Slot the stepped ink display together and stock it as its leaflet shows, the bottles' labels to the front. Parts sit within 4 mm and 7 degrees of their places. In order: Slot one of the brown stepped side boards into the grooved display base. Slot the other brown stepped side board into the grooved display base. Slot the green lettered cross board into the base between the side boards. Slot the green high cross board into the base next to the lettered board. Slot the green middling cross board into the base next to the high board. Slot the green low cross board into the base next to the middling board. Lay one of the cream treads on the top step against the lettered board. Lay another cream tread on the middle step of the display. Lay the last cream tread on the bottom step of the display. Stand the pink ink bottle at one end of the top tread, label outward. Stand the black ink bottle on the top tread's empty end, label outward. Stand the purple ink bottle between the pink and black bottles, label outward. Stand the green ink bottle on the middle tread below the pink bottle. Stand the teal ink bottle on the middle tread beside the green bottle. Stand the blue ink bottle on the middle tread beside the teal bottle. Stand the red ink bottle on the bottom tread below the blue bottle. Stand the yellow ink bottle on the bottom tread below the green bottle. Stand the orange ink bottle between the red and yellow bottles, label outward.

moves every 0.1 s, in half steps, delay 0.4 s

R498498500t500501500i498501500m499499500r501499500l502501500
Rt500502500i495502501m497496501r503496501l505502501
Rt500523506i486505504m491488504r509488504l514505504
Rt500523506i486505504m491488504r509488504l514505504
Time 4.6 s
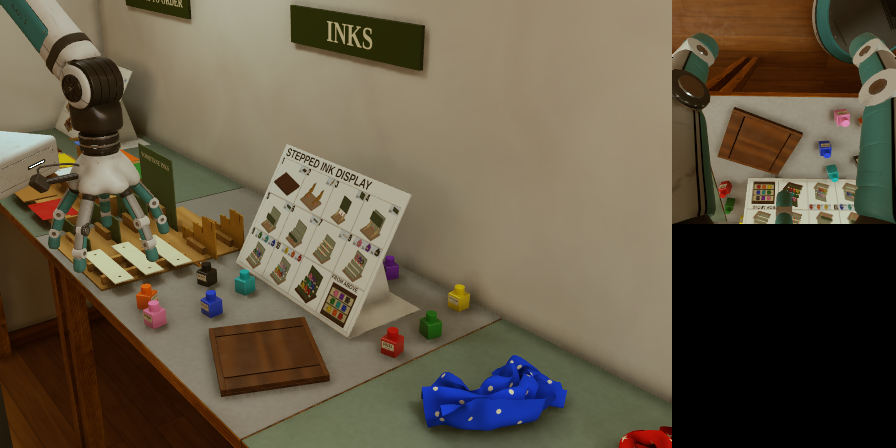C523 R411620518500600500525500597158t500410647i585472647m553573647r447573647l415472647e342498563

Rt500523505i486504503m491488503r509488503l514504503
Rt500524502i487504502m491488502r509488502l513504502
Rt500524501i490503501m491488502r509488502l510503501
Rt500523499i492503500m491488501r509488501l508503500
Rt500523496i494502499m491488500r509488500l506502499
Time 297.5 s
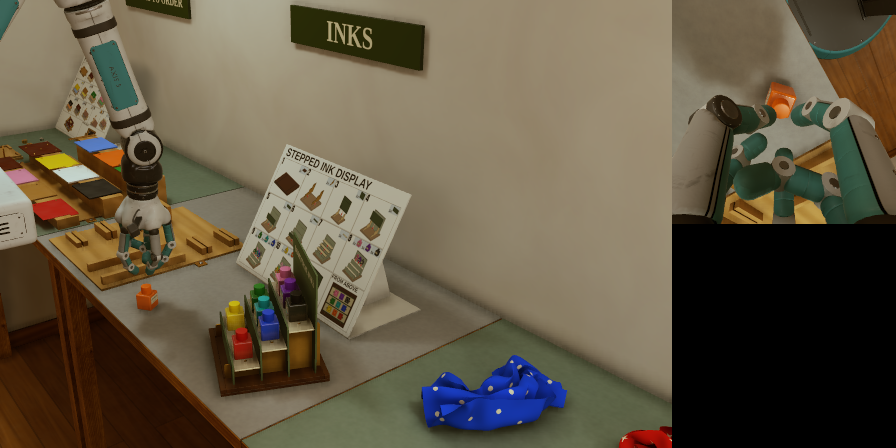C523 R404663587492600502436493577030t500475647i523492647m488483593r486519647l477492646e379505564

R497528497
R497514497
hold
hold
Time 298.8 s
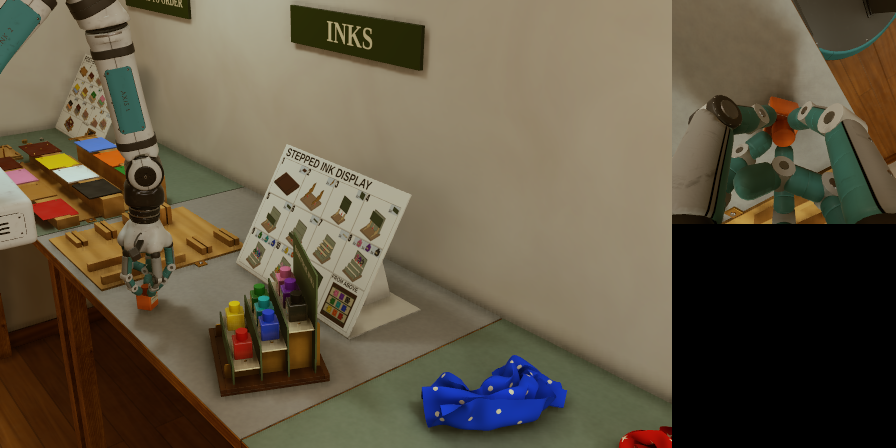C523 R403675587492600502438493578027t500475647i518494647m488483593r489515647l482494647e388514571

Ri493503498l505503498
Ri491504497r506492496l505503498
Ri490504495r506491494l506504497
Ri489504494r505493495
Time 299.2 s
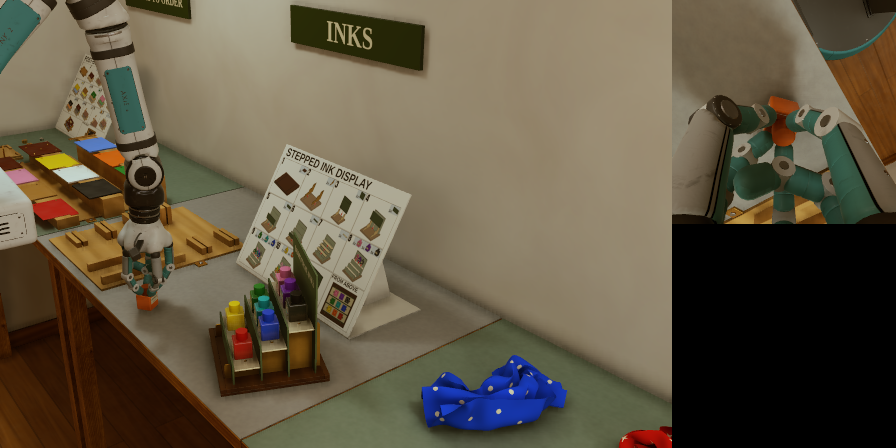C523 R403675587492600502438493578025t500475646i516495648m488483593r490513647l483494647e388514571

R499498498
R500490497
R500480497
R500466497
R499456498
R499460498
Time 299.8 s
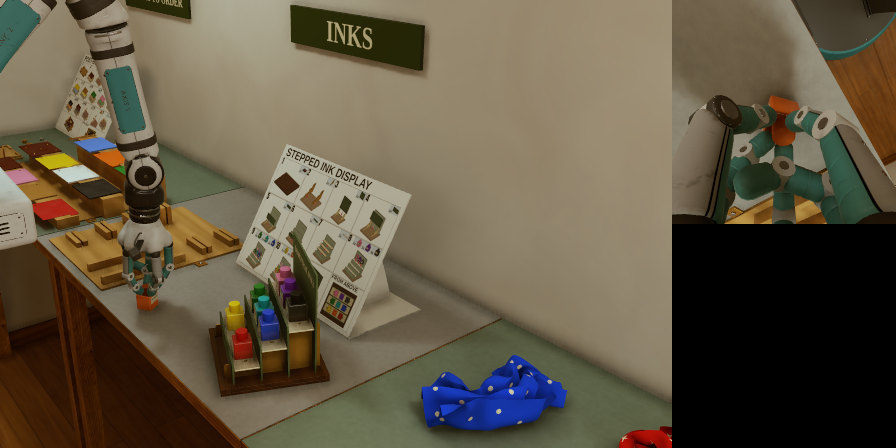C523 R403675587492600502438493578025t500475646i515495648m488483593r491513648l484495647e388514571

R499472498
hold
hold
R500498497
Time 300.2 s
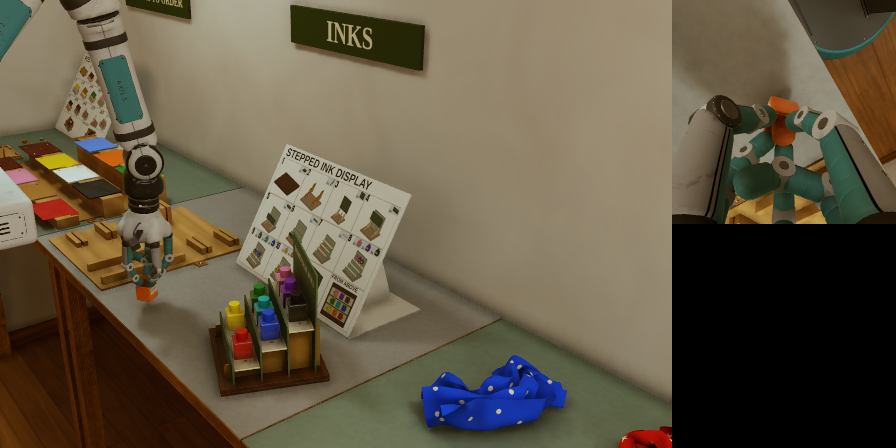C523 R404669587492600502438493578025t500475646i515495648m488483593r491513648l484495647e383509567

hold
R499496496500502500500
R507494489500512500500
R518490480499526498500
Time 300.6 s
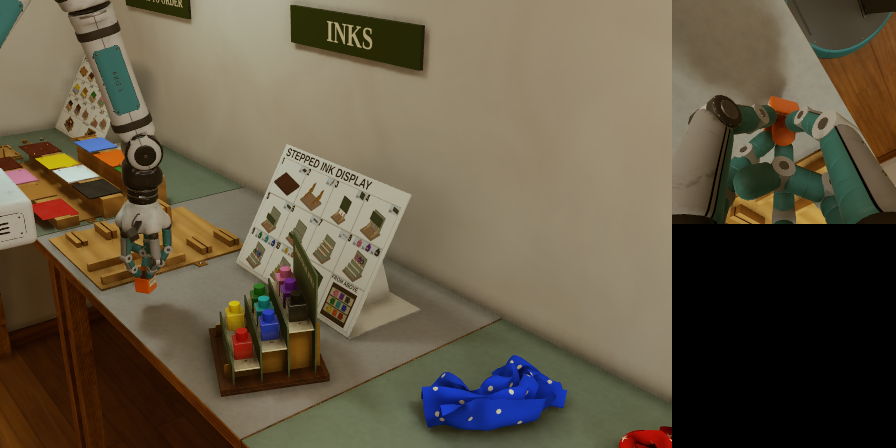C523 R403665587492600502438493578025t500475646i515495648m488483593r491513648l484495647e380507566

R533482465497546497500
R546476452496566498500
R554472443496578498500
R557470440495584497500
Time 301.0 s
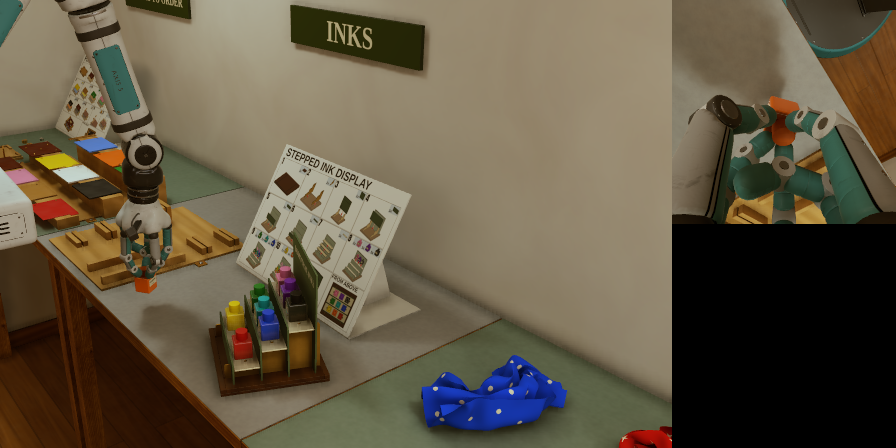C523 R404665586492600502441493580025t500475646i515495648m488483593r491513648l484495647e380507565

R559468439496586495500
R559468439497588497500
R559470439497588497500
R557470440497586497500
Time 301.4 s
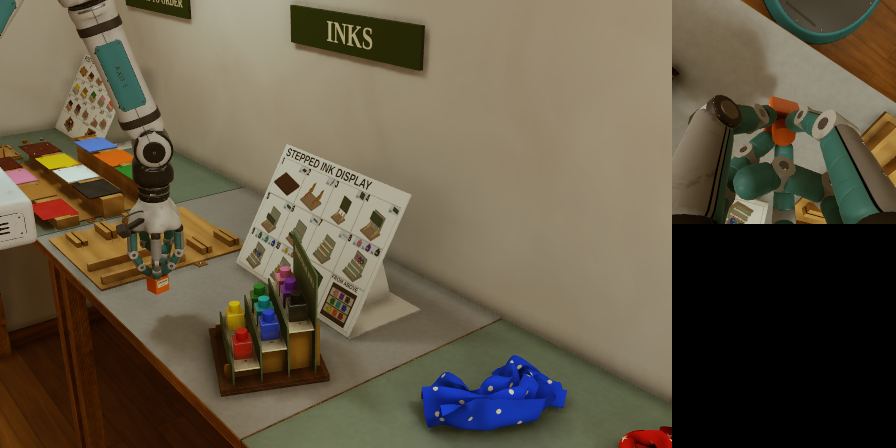C523 R414660577494600503482496598025t500475646i515495648m488483593r491513648l484495647e381504557

R559470442499586496500
R560468441500586497500
R559468439502588496500
R557470440503588497500
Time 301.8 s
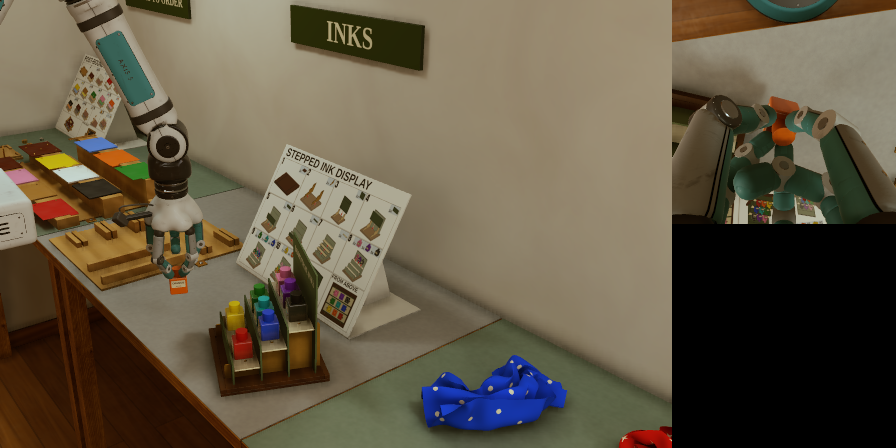C523 R427654565498600503546498589025t500475646i515495648m488483593r491513648l484495647e380502549

R556470442503586497500
R555474445503582497500
R549492450503572497500
R540516457503560497500
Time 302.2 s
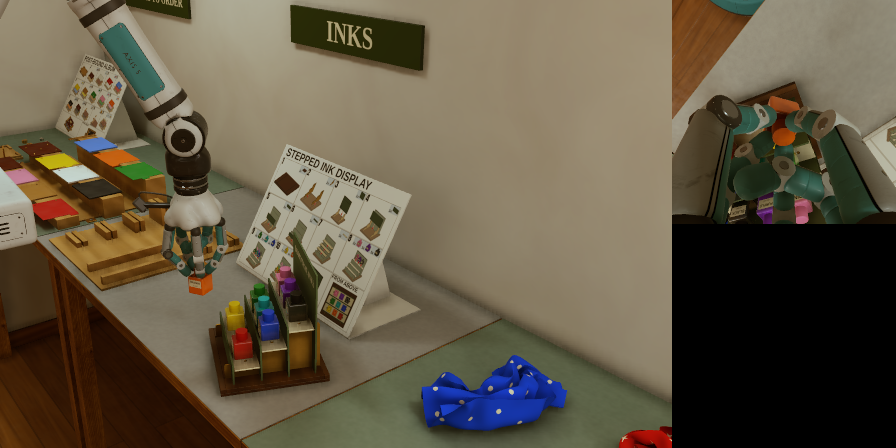C523 R440647552503600503591496542025t500475646i515495648m488483593r491513648l484495647e380502542

R525544474503538497500
R510564490502516499500
R500560497
R497540500
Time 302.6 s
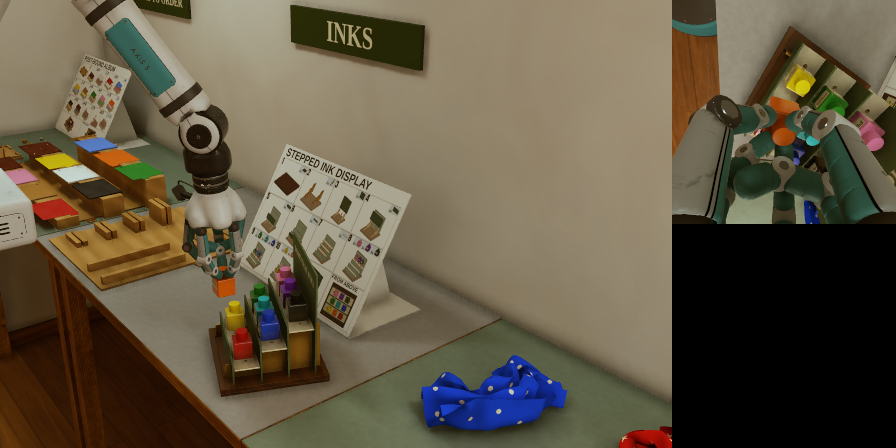C523 R453643540506600504598494483025t500475646i515495648m488483593r491513648l484495647e382503537

R497518500
hold
R497498500
hold
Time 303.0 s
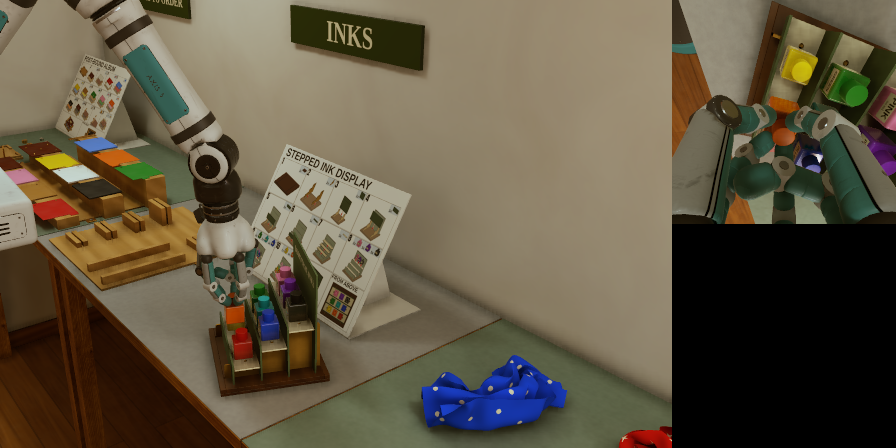C523 R456655537507600504594494465025t500475646i515495648m488483593r491513648l484495647e392509536

hold
hold
R497498500
hold
hold
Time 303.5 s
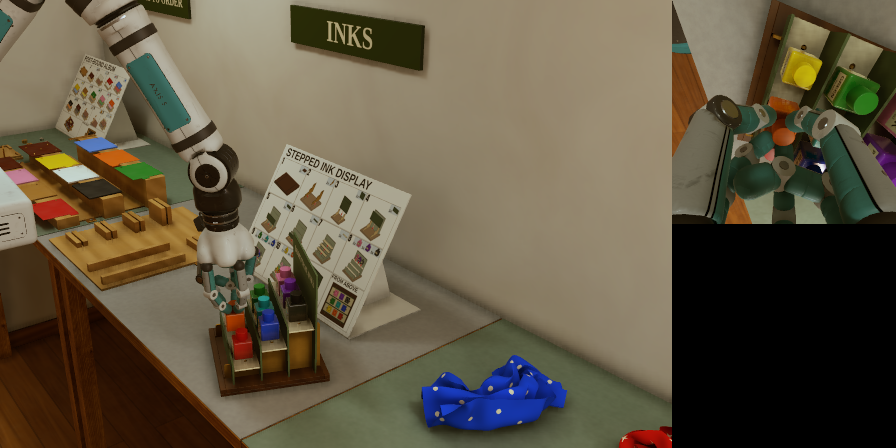C523 R456657537508600504594494466025t500475646i515495648m488483593r491513648l484495647e394510536

R497498500
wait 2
R500508500
R503518500
R506524501
R506526501502500499500
R502524499
R502516499
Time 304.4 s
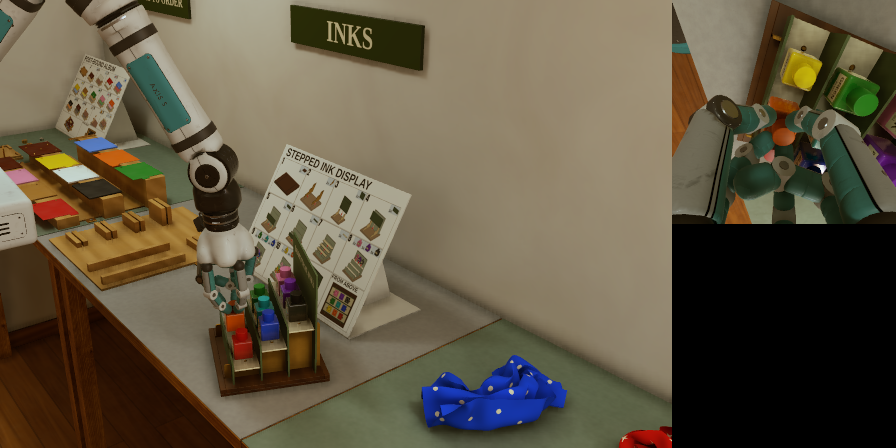C523 R456658537508600504594494466025t500475646i515495648m488483593r491513648l484495647e395511536

hold
R497500500
Ri497501497r502498498l501499499
Ri498501498r502497497l501499498
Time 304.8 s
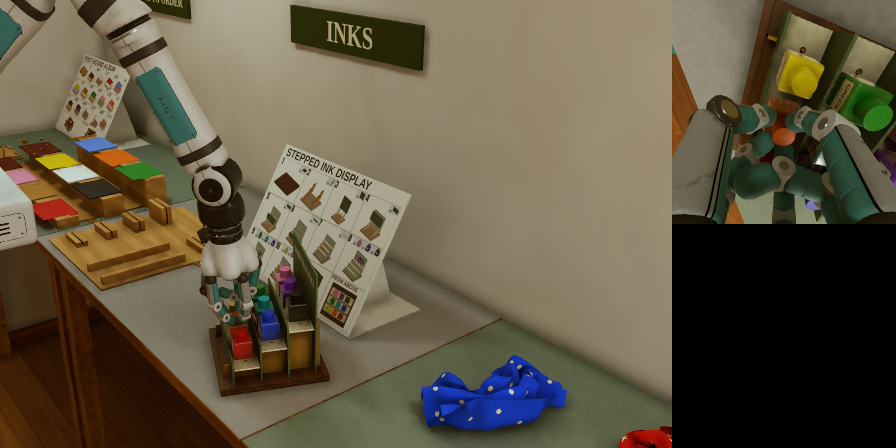C523 R458664537508600504594494466025t500475646i515495648m488483593r491513648l484495647e399515536

Ri506498500r498503499l494497500
Rr496505500l494498500
Ri506499500r496506501l493499500
Ri505499500r497504501l496500500
Ri502499499r499501500l498500500
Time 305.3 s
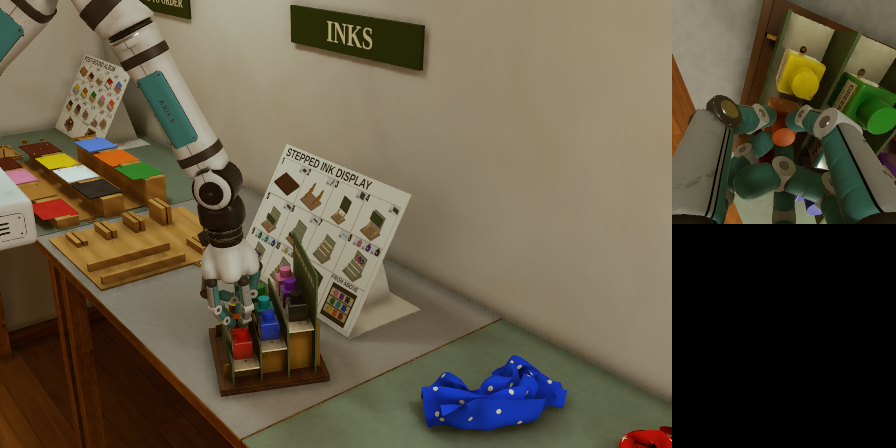C523 R458665537508600504594494466025t500475646i516495648m488483593r491513647l484495647e400515536

hold
hold
hold
hold
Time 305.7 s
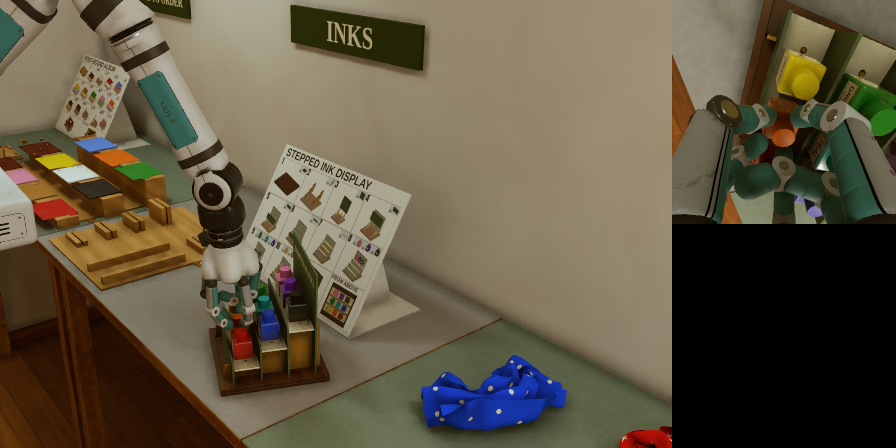C523 R458665537508600504594494466029t500475646i522493648m488483593r487518647l477493647e400515536

hold
R496482498t500498500i503499500m520527547r497504500l498499500
R493464498t500494500i507498500m526537551r495507500l494498500
R484446500500492500500t500491500i509497500m525535539r494509500l491497500
R477436503497482500500t500489500i511497500m522530516r493510500l489496500
R469428507497464500500t500489500i511497500m515521506r493510500l489496500
R465422511496448498500t500489500i511496500m512517503r493510500l489496500
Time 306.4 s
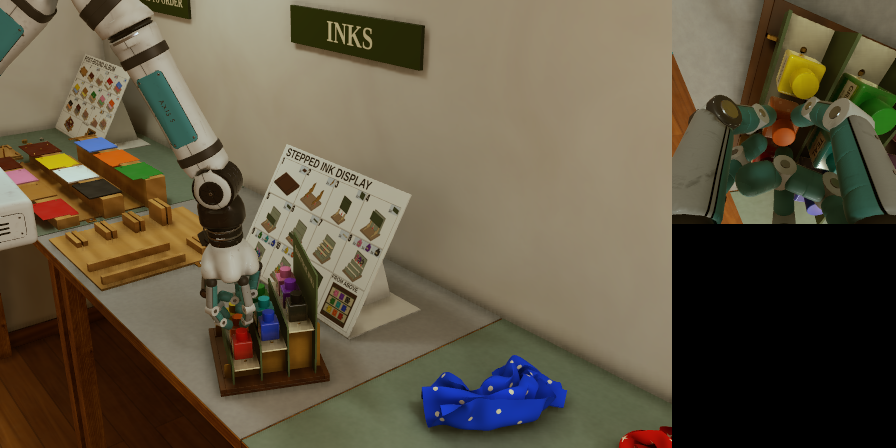C523 R458663537508600504594494466028t500475647i523492647m490485605r486519647l476493647e399514536

R460416514496438498500t500489500i511496500m509513501r493509500l489496500
R460414517496436498500t500489500i511496500m508511501r493509500l489496500
R469432512496450498500t500491500i509497500m506508500r494508500l491497500
R479456506497466500500t500495500
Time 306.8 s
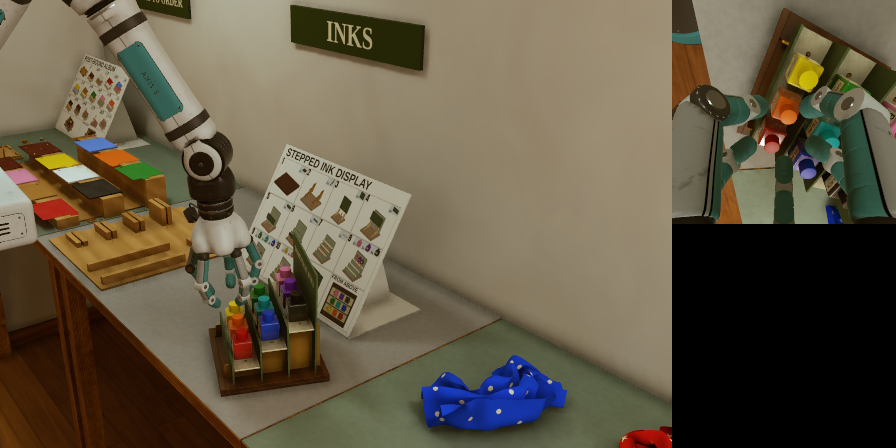C523 R453650538508600504598493480055t500463647i535489647m519526646r479530647l465489647e388506536

R490480503498482501500
hold
Ri501500500
hold
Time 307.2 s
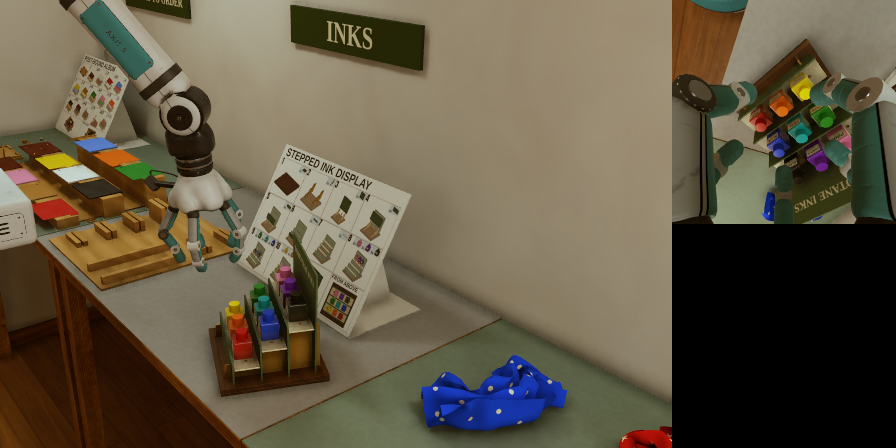C523 R445633541508600504597491523084t500449647i547484647m529540647r471540647l453485647e370497538

R499498498
hold
hold
hold
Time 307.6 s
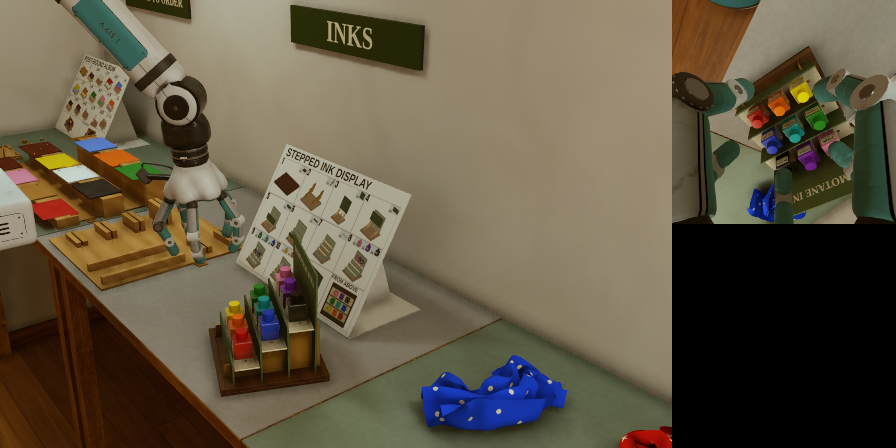C523 R444631542508600504595492531090t500447647i550484647m531543647r469543647l450484647e367496538

hold
hold
hold
hold
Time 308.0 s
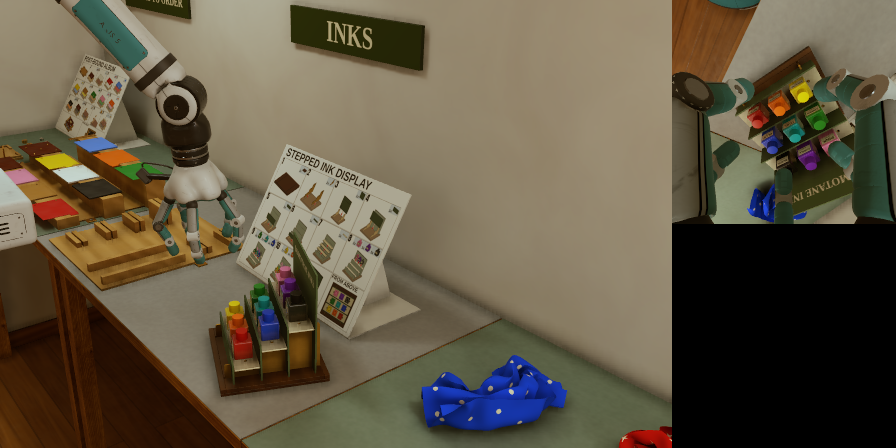C523 R444631542508600504595492530090t500447647i550484647m531543647r469543647l450484647e367496538

hold
hold
hold
hold
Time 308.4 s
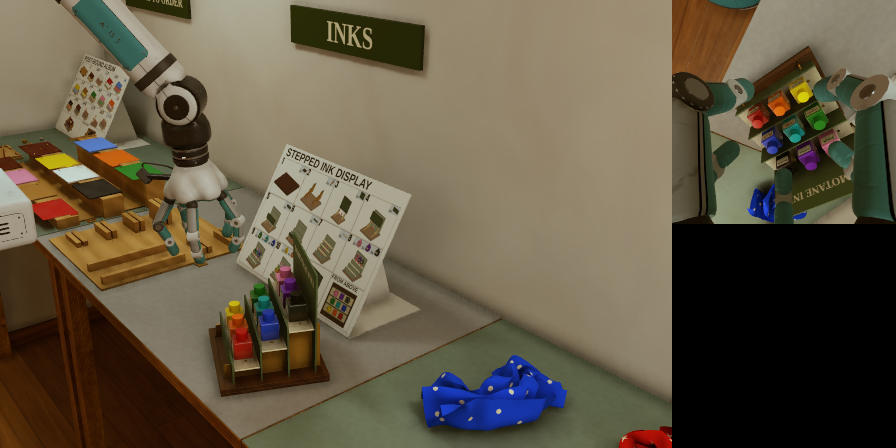C523 R444631542508600504595492530090t500447647i550484647m531543647r469543647l450484647e367496538

done
